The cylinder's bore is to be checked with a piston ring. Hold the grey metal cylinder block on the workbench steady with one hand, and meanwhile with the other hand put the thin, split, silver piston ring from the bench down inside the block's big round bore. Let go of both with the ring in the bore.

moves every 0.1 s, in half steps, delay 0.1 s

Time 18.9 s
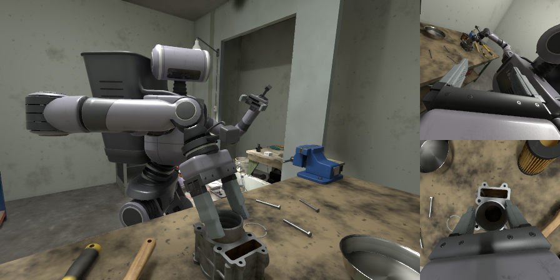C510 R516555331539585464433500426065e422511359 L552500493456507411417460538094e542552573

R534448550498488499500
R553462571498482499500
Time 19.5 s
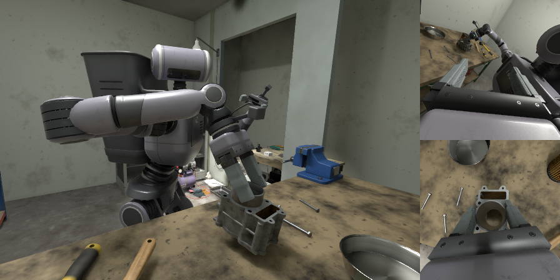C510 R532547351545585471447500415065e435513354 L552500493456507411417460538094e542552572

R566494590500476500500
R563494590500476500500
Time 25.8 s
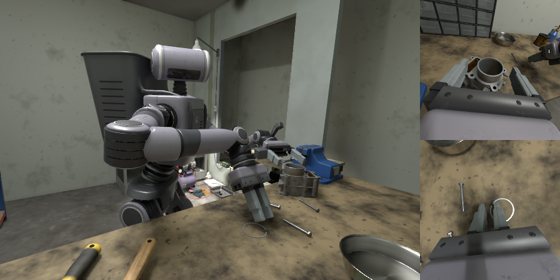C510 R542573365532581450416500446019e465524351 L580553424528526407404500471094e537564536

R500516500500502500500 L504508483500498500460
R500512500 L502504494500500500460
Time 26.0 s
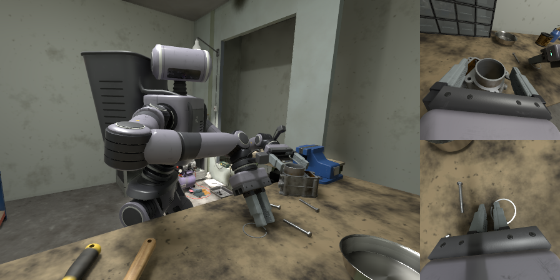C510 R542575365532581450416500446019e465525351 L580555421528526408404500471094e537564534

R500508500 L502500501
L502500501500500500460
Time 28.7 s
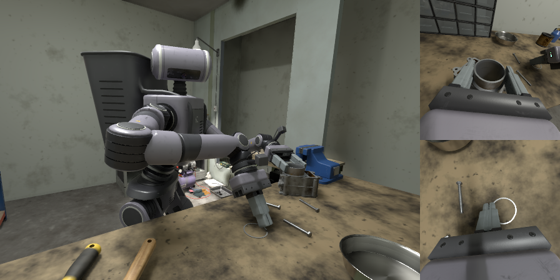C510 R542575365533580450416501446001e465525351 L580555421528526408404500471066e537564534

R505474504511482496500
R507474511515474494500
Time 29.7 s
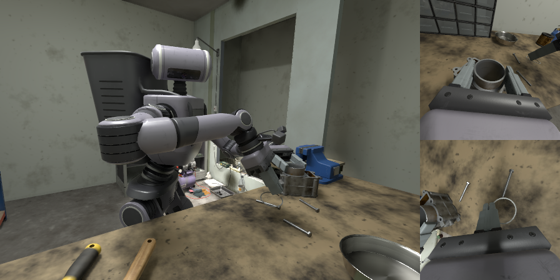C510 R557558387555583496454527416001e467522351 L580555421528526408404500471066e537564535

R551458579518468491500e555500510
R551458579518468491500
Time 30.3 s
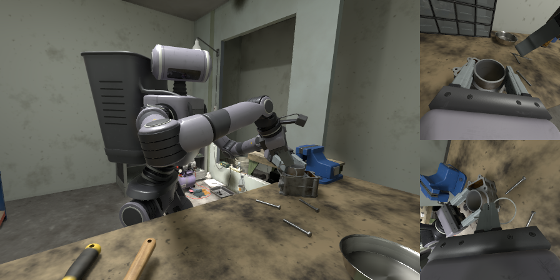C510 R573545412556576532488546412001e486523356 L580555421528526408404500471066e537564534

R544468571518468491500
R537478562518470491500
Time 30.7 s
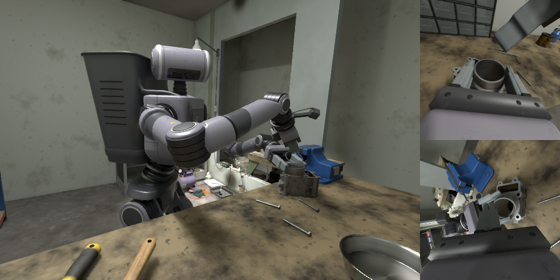C510 R581539425551569551508556417001e495525360 L580555421528526408404500471066e537564534

R504510511508488496500
R502506504
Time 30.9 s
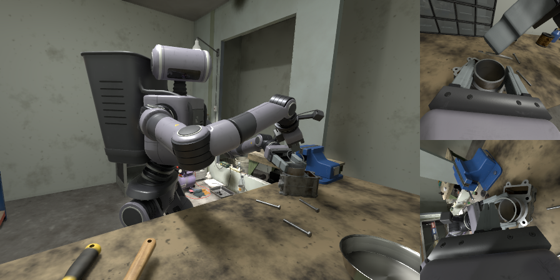C510 R582540428548566558515559421001e496527362 L580555421528526408404500471066e537564534

hold
R500502500500500500500
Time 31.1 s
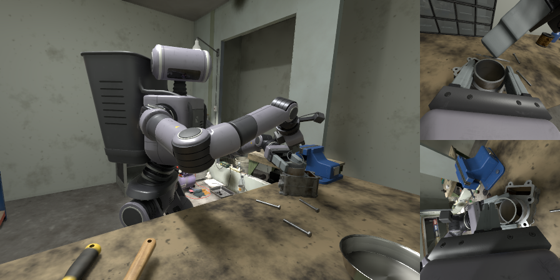C510 R583541429547564560517560422001e496528362 L580555421528526408404500471066e537564534

hold
hold
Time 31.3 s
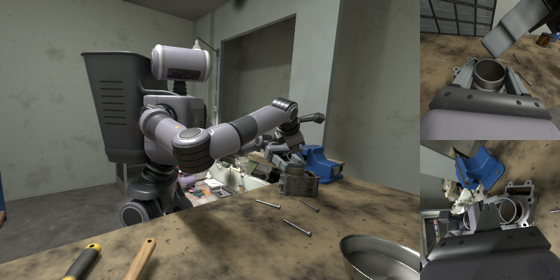C510 R583541429547564560517560422001e496528362 L580555421528526408404500471066e537564534

R498510499
R498522499
R500530497
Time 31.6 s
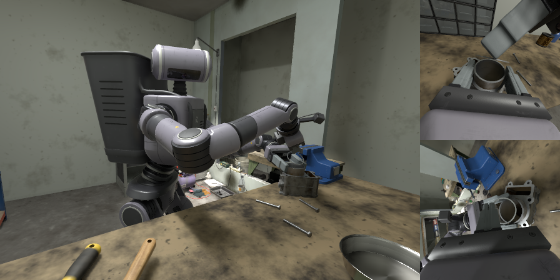C510 R583542429547564560517560422001e496529362 L580555421528526408404500471066e537564534

R500528497
R500520497
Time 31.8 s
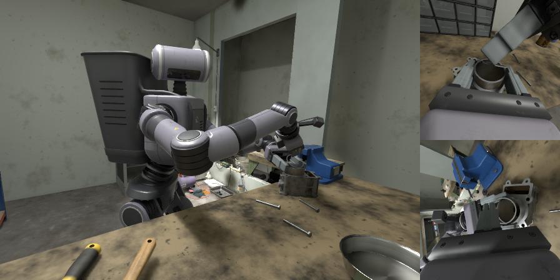C510 R583545428547564560517560422001e495530362 L580555421528526408404500471066e537564534

R500514497
R500514497
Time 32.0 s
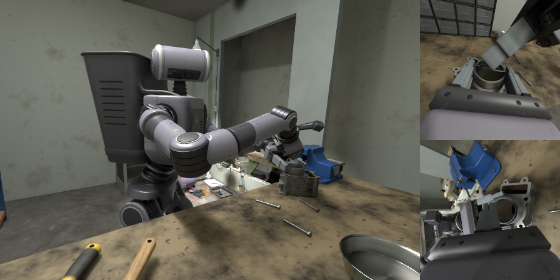C510 R582547428547564560517560422001e495531361 L580555421528526408404500471066e537564534

R500514500497500500500
R500516500486500498500
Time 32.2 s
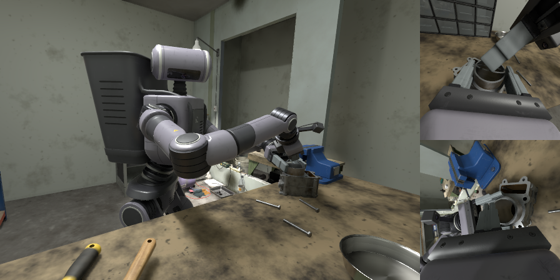C510 R583548428547564560518560422001e495531361 L580555421528526408404500471066e537564534

R500514500475500495500
R500512500471500494500
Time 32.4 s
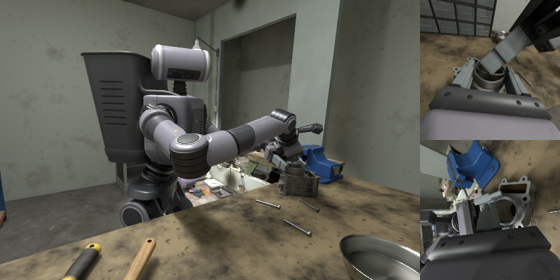C510 R583550429548567557518556419001e496530362 L580555421528526408404500471066e537564534

R500512500470500495500
R501512498470500495500
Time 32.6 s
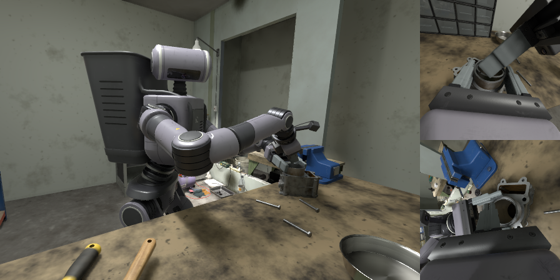C510 R583550429550570552519549415001e496530362 L580555421528526408404500471066e537564534

R499508502474500494510 L502500501
R499504502485500496509
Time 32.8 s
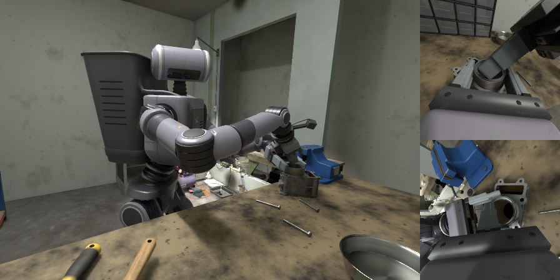C510 R583551429551574544520539410000e498528363 L580555421528526408404500471066e537564534

hold
hold
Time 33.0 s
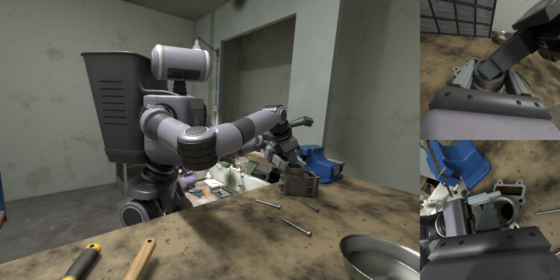C510 R583551429553576539521533408000e499527363 L580555421528526408404500471066e537564534

hold
hold
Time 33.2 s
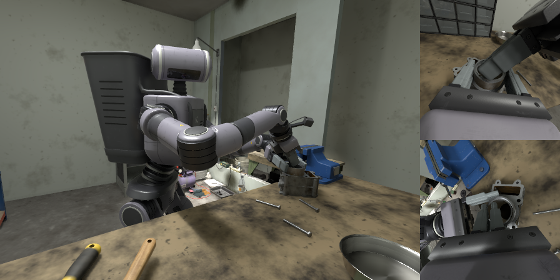C510 R583552428553576538520532408008e499527363 L580555421528526408404500471066e537564535

hold
hold
R499490502494496508500e515478507
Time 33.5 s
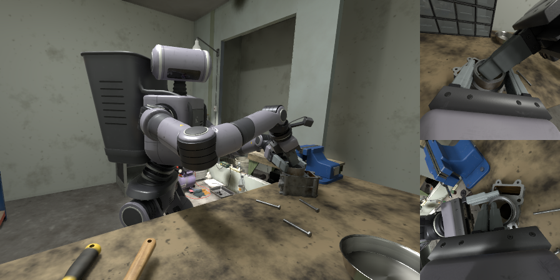C510 R583552428553576538520532408008e499527363 L580555421528526408404500471066e537564535

R498478496486490514523e528466516
R498476493480486520500
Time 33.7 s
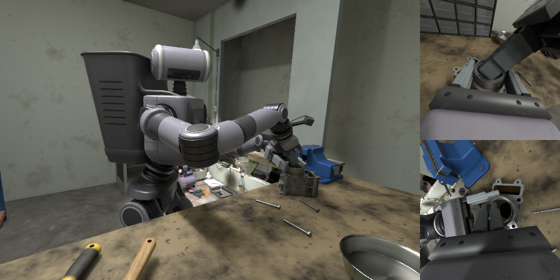C510 R582549428548580536522529407008e501524365 L580555421528526408404500471066e537564535

R496488489478486523500
R498498490475486523500
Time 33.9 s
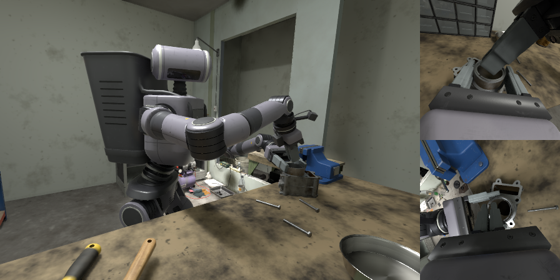C510 R582548427541585533524525406011e503522366 L580555421528526408404500471066e537564535

R499502492474484525500
R499504492475484526500
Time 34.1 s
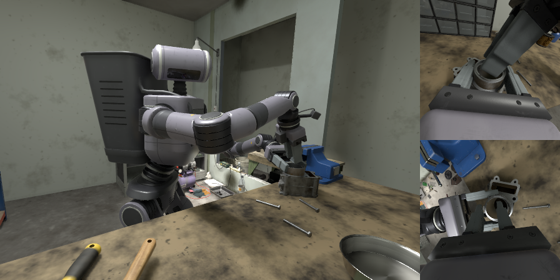C510 R582548426531591526527518405031e507519369 L580555421528526408404500471066e537564534

R499504489474484525500
R499502489475486523500
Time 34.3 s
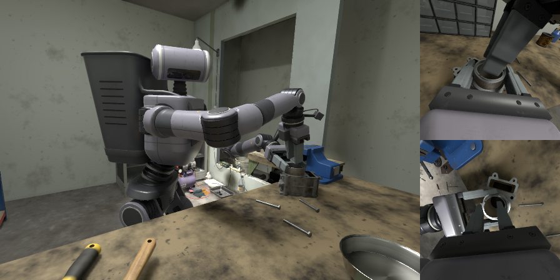C510 R582549425518597517533511406031e514515376 L580555421528526408404500471066e537564534

R498502490475486523500
R499502492476486522500
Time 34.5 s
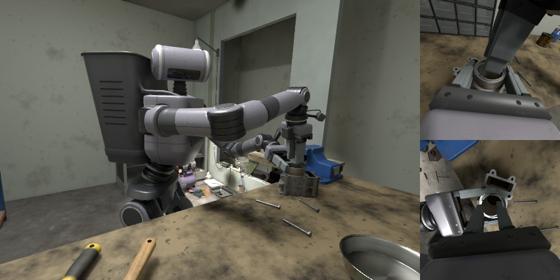C510 R581549424509599509537505407031e517513381 L580555421528526408404500471066e537564534

R499502492480488517500
R500506494488494511500
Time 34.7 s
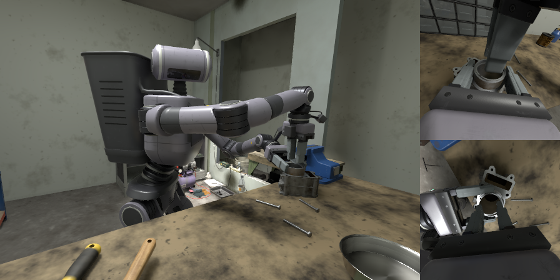C510 R581549424503600503540502408031e519512383 L580555421528526408404500471066e537564534

R500508497
R500508500
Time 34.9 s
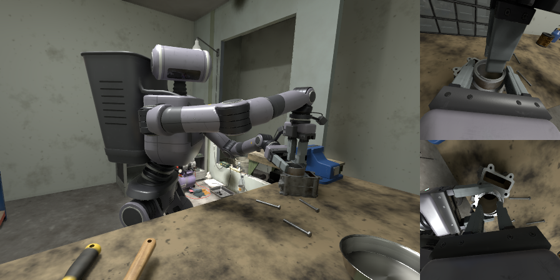C510 R581550423500600500541500409031e521511386 L580555421528526408404500471066e537564534

R500508500
hold
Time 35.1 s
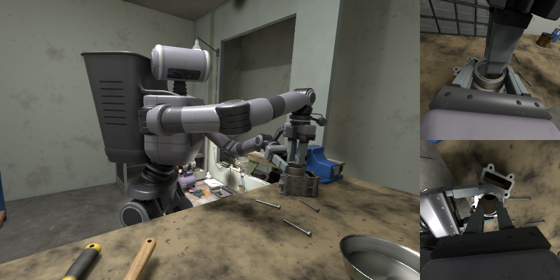C510 R581550423500600500541500409031e521511386 L580555421528526408404500471066e537564534

R500504500
hold
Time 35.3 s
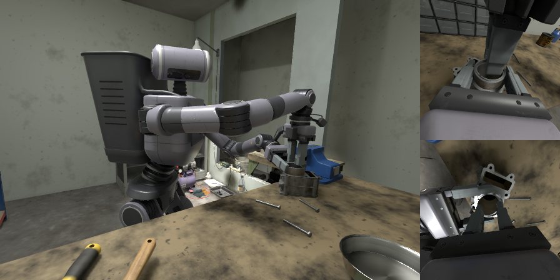C510 R581551423500600500541500409031e521511386 L580555421528526408404500471066e537564534

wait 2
R500502503
R500506506
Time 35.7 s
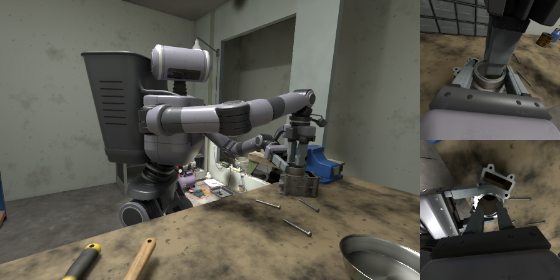C510 R581551423500600500541500409031e521512386 L580555421528526408404500471066e537564534

R502510504
R500514500
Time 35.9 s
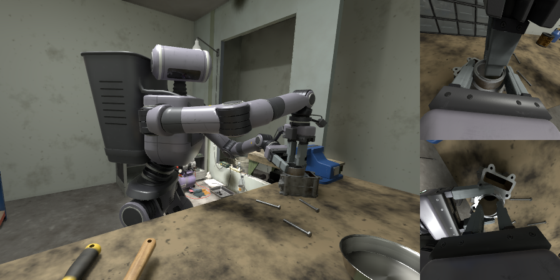C510 R581552424500600500541500409031e521512386 L580555421528526408404500471066e537564534

R500516500
R498518499
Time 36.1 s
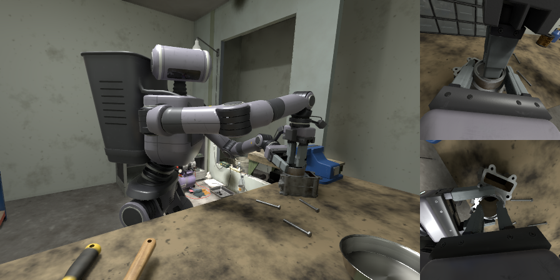C510 R581553424500600500541500409031e521512386 L580555421528526408404500471066e537564534

R499520502
R497524500
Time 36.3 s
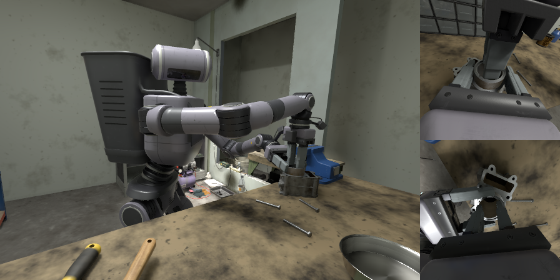C510 R581554424501600500541500409030e521513386 L580555421528526408404500471066e537564534

R499530502
R498536499
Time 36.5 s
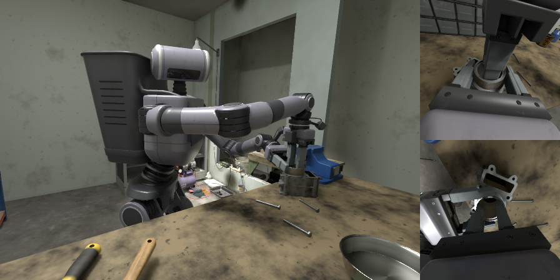C510 R581554424501600500541500409029e521513385 L580555421528526408404500471066e537564534

R497542500
R497544500
